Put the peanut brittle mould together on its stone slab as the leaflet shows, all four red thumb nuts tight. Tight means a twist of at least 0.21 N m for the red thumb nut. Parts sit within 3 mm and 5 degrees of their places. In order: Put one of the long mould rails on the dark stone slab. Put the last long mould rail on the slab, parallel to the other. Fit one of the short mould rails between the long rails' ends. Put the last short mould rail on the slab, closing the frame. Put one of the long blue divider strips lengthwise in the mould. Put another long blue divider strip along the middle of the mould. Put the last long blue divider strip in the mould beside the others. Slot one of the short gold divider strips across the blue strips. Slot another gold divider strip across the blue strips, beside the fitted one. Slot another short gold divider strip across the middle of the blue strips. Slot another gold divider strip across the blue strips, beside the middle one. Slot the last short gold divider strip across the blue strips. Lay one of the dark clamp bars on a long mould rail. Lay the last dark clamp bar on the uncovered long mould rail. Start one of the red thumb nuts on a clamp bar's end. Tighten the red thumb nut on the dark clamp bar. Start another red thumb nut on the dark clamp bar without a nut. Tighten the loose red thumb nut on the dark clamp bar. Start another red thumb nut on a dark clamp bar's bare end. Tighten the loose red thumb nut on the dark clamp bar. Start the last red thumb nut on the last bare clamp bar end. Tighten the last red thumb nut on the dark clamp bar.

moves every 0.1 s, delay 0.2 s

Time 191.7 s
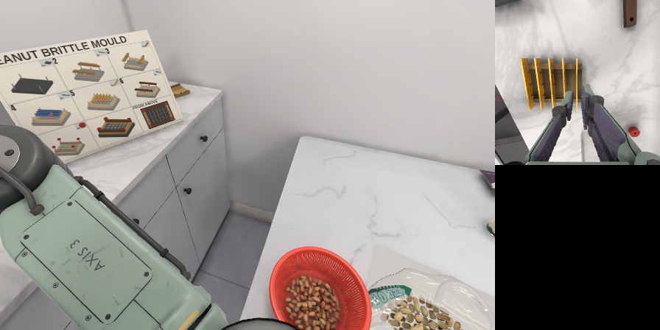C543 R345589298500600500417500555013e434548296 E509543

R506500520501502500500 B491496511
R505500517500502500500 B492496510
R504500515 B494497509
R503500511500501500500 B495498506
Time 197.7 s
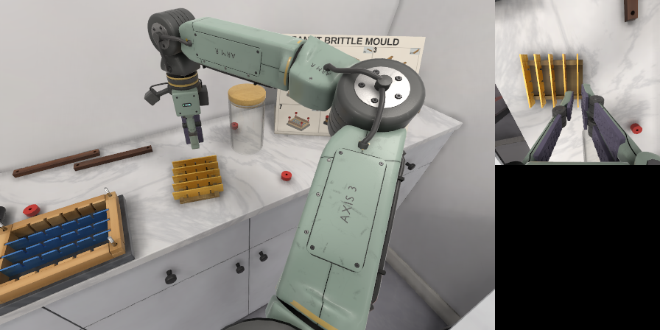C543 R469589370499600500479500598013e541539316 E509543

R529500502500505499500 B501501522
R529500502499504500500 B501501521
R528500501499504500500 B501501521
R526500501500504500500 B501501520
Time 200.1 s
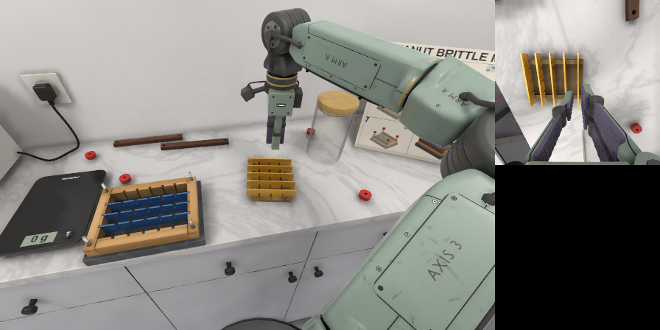C543 R518589368500600500505500600013e568540293 E509543

R502501500 B500500501
R501500500
R501500500
hold
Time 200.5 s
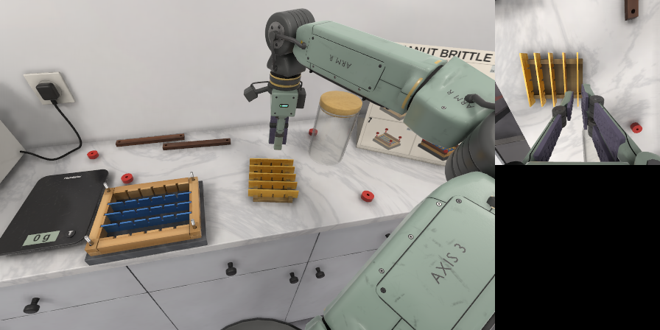C543 R519589368500600500506500600013e568540293 E509543

hold
R494504500e501509506
R490509501500499500500e502518511
R491516501e503518509
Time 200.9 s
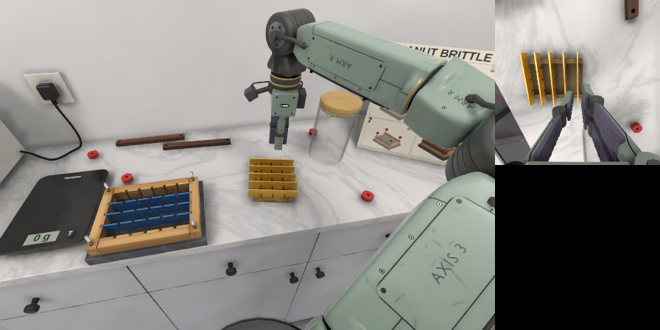C543 R518589368500600500506500600013e568541293 E509543

R496518501500499500500
R499512500
hold
hold
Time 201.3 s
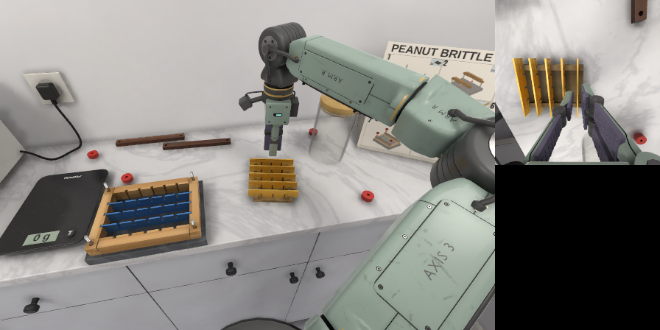C543 R516596368500600500504500600013e569546296 E509543

hold
R500506500
R500512500
R500515500
R500513500
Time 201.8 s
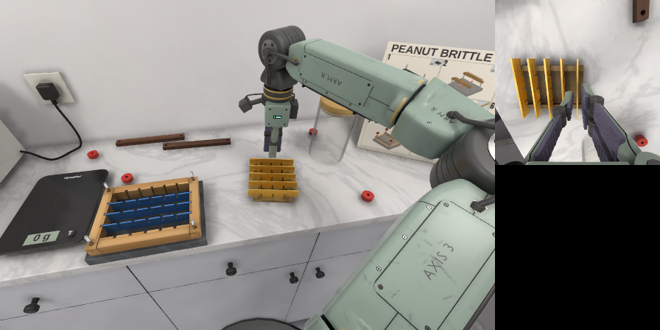C543 R516597368500600500504500600013e570547296 E509543

R500508500
hold
hold
R500500500500500500487
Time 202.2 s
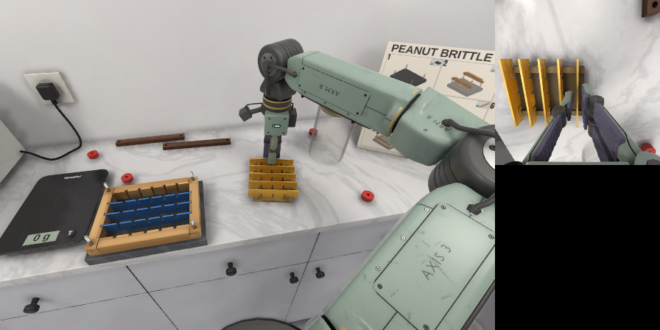C543 R516602368500600500504500600013e570549296 E509543

hold
hold
hold
hold
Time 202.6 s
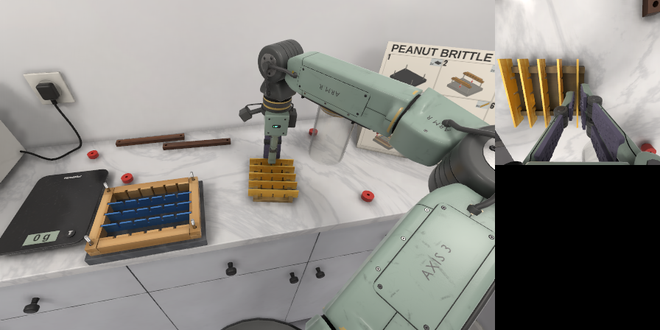C543 R516602368500600500504500600003e570549296 E509543

hold
hold
hold
R500491500
R498480498
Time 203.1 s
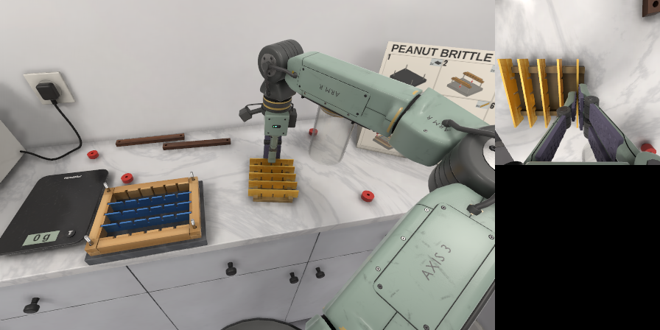C543 R516602368500600500504500600002e570549296 E509543

R492466494500502500500
R484459488500505500500
R473463480500513500500e491482499
R465473474500523500500e492488501
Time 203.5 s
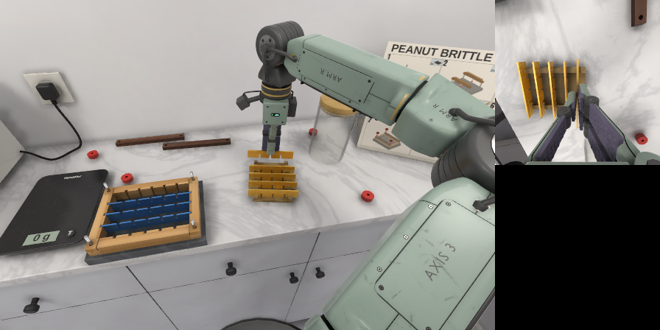C543 R513589366500600500508500600002e568543295 E509543

R461486471499530500500e493494505
R461495470499532500500e493498507
R460499470499533501500e492502511
R459500470500534501500e491504514
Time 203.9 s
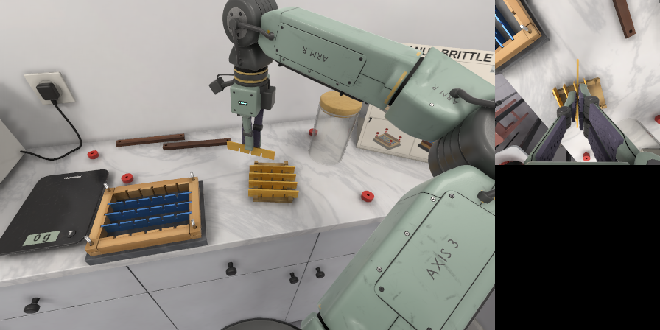C543 R497582354501600501545499589002e565539297 E509543

R461500471500533500500e488499513
R460500470499533500500e485495513
R459500470499534501500e482501518
R461501471500532501500e481504520
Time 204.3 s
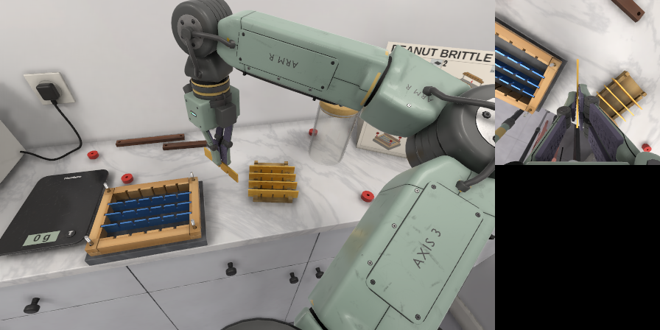C543 R480582341501600500582499557002e559538302 E509543

R462508471500526500500e479507523
R463514472499519500500e478503520
R476520482499510501500
R490521493
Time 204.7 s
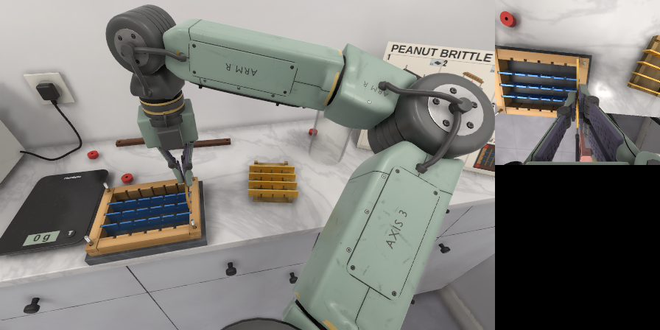C543 R463585329501600500598499522002e550540311 E509543

R499513499500501501500
R500504501
hold
hold
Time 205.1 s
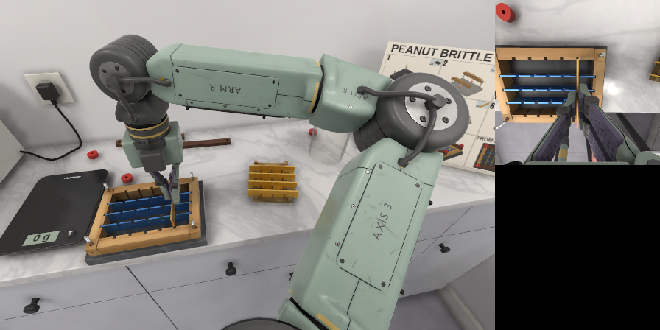C543 R461590327500600500598500518002e549541312 E509543

R501503500
R500505500
R500506500
R500506500
R500507500
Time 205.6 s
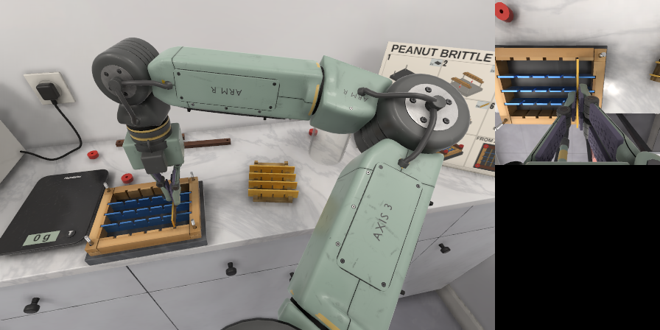C543 R461592327500600500598500518002e549542312 E509543

R500508500
R500508500
R500507500
R500505500
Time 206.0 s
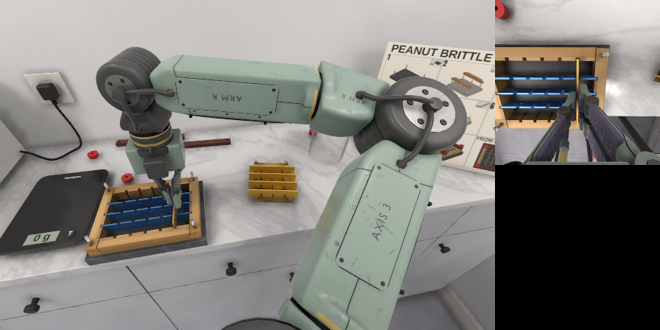C543 R461595327500600500598500518002e550543313 E509543

hold
hold
hold
R500500500500500500514
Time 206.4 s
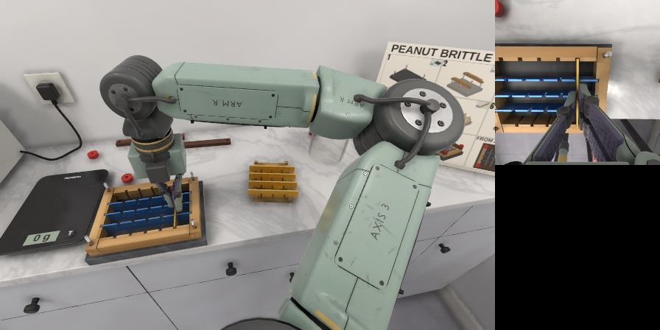C543 R461597327500600500598500518002e550543313 E509543

R500500500500500500507
hold
hold
hold
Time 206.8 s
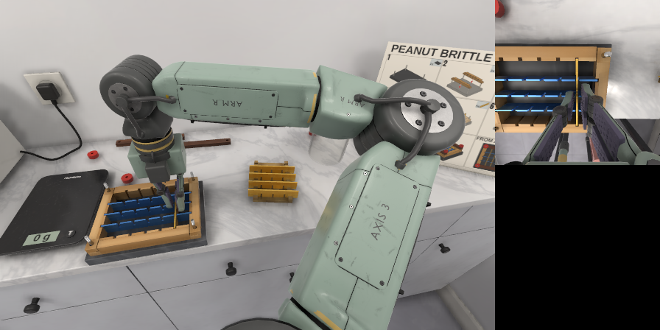C543 R461596327500600500598500518013e550543313 E509543

hold
R506493501500499500500
R514487503500496500500
R527490507500486500500
R539496510500476500500
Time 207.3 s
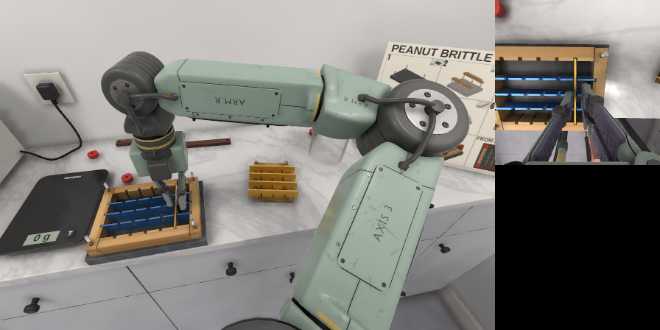C543 R464594327500600500598500521013e552543311 E509543

R545500511499468499500
R544500511500464499500e529518480
R544500511500462500500e528504471
R545500511500461499500e527496466
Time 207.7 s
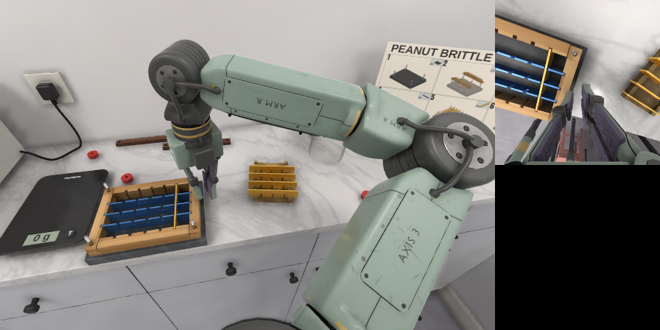C543 R481593332500600500580500560013e565553304 E509543

R544500511500461499500e523500469
R544500511500461499500e520500470
R544500511500464500500e519498468
R543501511501469500500e516499471
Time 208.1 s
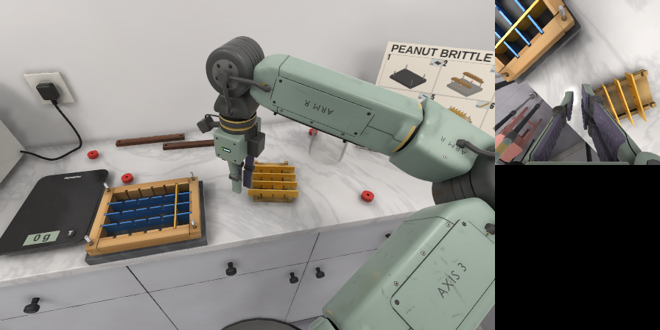C543 R500593336500600500535500594013e575552291 E509543

R533506509501480499500e512506481
R521510505500491499500e507509491
R510508503
R503503501
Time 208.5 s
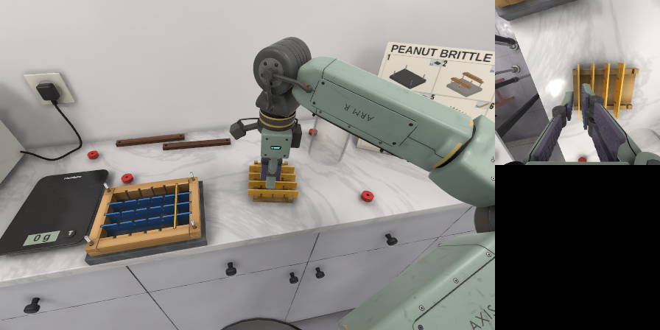C543 R514595340500600500504500600013e581555282 E509543

hold
hold
R499506500
R499513500
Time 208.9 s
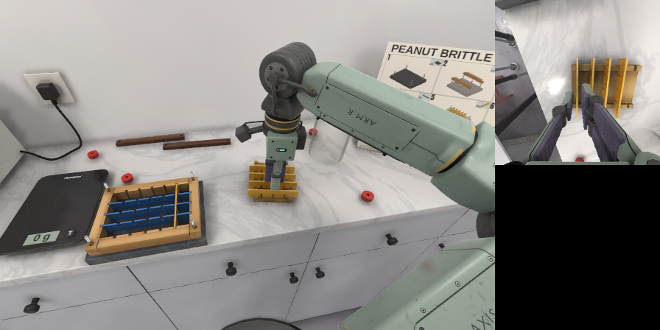C543 R515596340500600500504500600013e581555282 E509543

R500515500
R500512499
R500507499
R500503500
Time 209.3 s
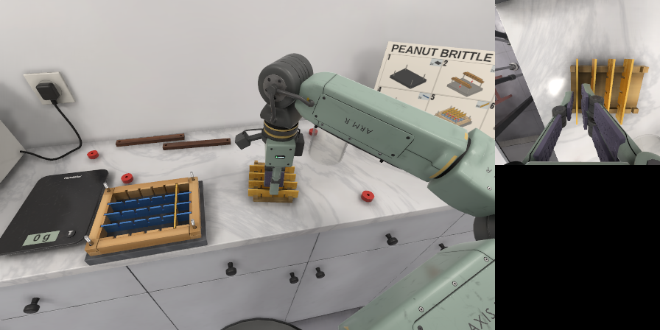C543 R515601340500600500504500600013e582558282 E509543

hold
R500500500500500500487
hold
hold
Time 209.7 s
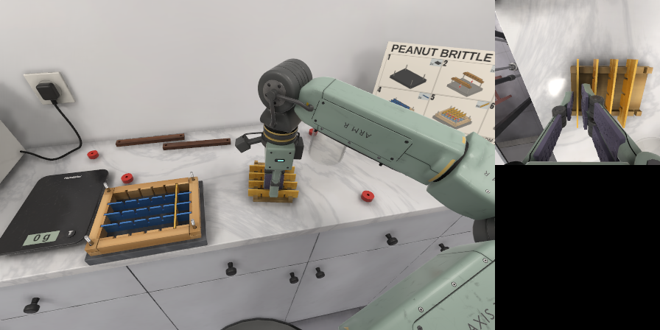C543 R515602340500600500504500600012e582558282 E509543

hold
hold
hold
hold
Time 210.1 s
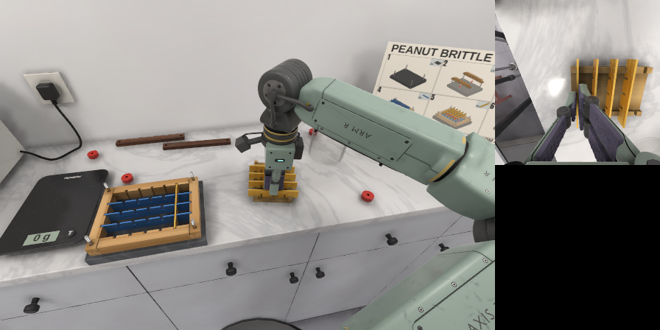C543 R515602340500600500504500600002e582558282 E509543

hold
R499492500
R498482500
R492469498500502500500
R483462496500505500500
R471466493500513500500
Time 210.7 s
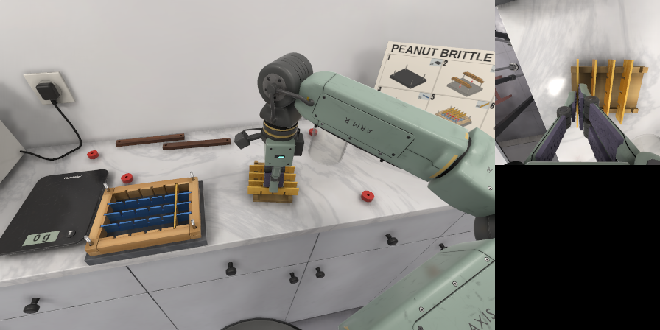C543 R514597340500600500505500600002e580554282 E509543

R461476491499522500500
R457486490499529500500
R457494490500532500500e479483519
R456498489500534501500e480498528
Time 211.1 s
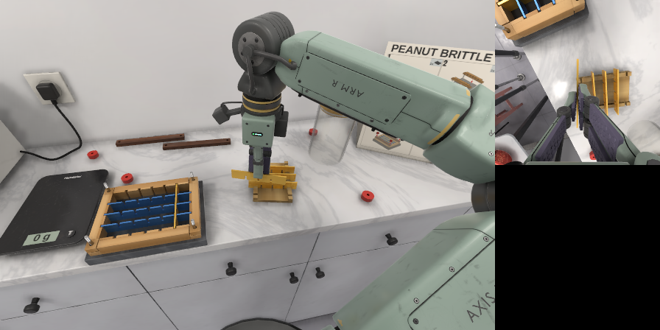C543 R501584337501600500528500596002e572540287 E509543

R457500490500533501500e479502530
R456501489500534501500e476504532
R456501489500534500500e473500530
R455500489500534500500e470498529
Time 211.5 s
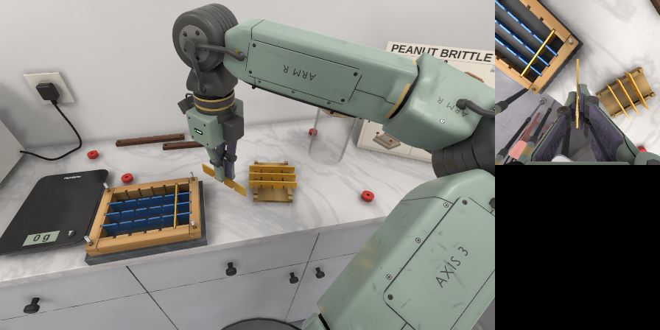C543 R482583332501600500570500571002e562539300 E509543

R456500490500532501500e468499527
R456505489500527501500e467504528
R460511490500519501500e467511529
R473517494500510500500e478514522
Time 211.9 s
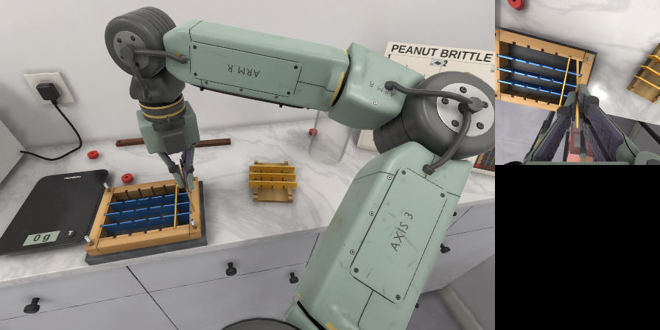C543 R463583328500600500595500531002e548539312 E509543

R489519497
R498513499500501501500
hold
hold
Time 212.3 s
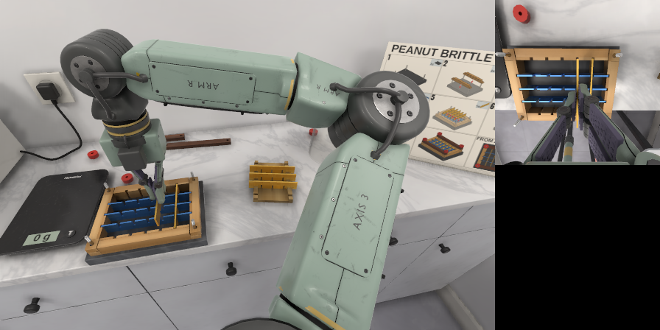C543 R454590325501600500598499518002e542543318 E509543

hold
R501502501500499501500
R501504501
R501505500
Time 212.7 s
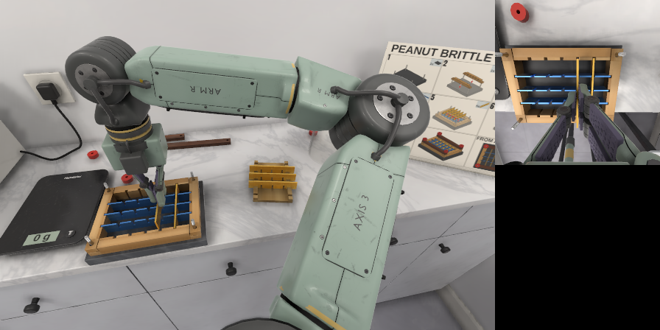C543 R454591326500600500598501519002e543544318 E509543

R500506500
R500507500
R500509500
R500509500
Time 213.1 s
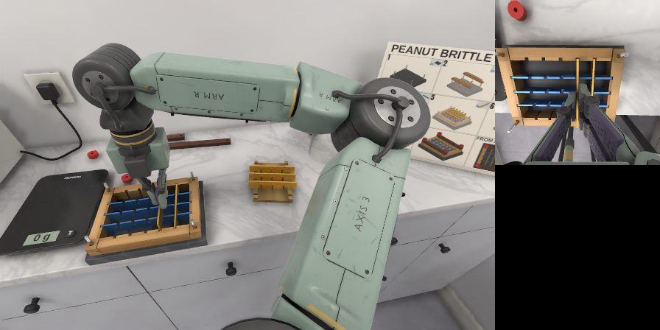C543 R454593326499600500598501519002e544545318 E509543

R500508500
hold
hold
hold
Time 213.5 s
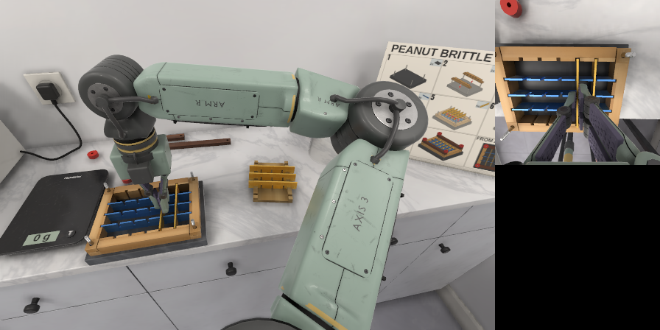C543 R454597326499600500598501519002e544546318 E509543

hold
hold
R500500500500500500514
R500500500500500500507
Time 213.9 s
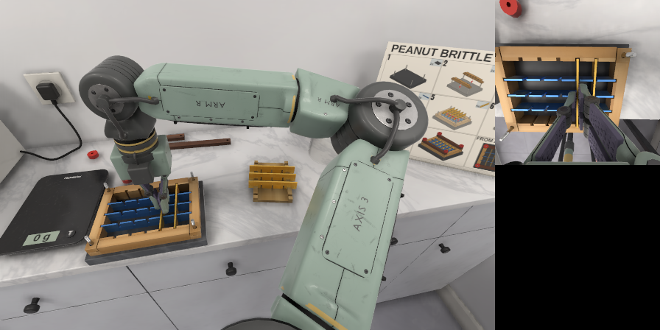C543 R454596326499600500598501519002e544546318 E509543

hold
hold
hold
hold
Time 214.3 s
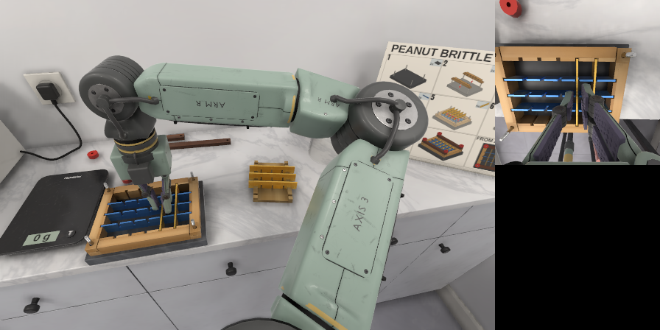C543 R454596326499600500598501519013e544546318 E509543

R504493501
R511487504500498500500
R525490509500491500500
R539496514500482500500
R544500516500474500500
